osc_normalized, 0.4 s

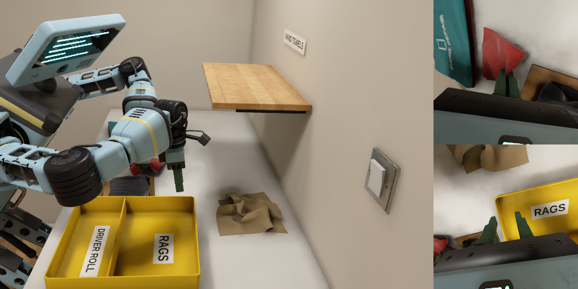R 557 -232 117, 13 1 -99, 0 -100 -1, 39. L 442 41 42, 1 55 -84, 1 -84 -55, 4. Base. Camera 533 -1202 661, 12 91 -40, 99 -10 5

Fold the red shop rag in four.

[0.000, 0.000, 0.000, 0.000, 0.000, 0.000, 0.29, -0.001, -0.058, -0.072, 0.006, 0.025, 0.002, 0.89, 0.000, 0.000, 0.000]
